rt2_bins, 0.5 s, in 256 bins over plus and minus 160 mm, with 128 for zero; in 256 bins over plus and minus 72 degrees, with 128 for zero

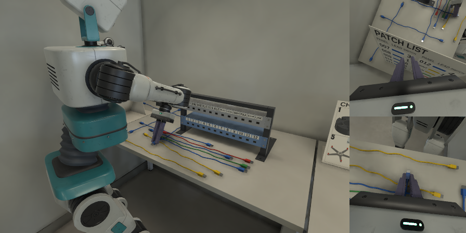R 347 48 19, -48 -15 -86, -29 96 0, 13. L 414 525 269, 24 -24 -94, -70 -71 0, 23. Base. Camera -152 -754 530, 58 73 -36, 78 -62 0

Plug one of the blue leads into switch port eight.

0 119 129 206 128 128 160 255 128 128 128 128 128 128 208 128 128 128
